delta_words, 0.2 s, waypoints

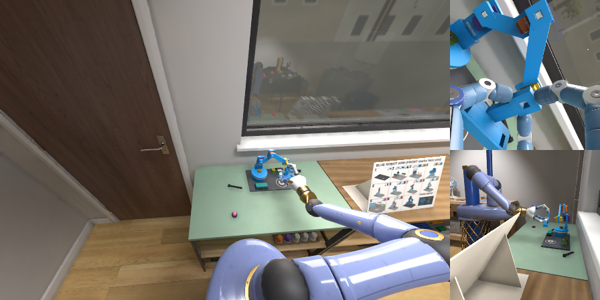R 353 646 567, -15 10 98, 83 -52 18, 29, tips 0 -24 132, 18 10 131, -20 11 132. Base. Camera 1622, 0 66 75, 100 0 0

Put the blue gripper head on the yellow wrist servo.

R right 14 up 2 away 20 tipaway 4 cw 4 tipleft 1 close 14t500510494i492495496m512492492 B500500500
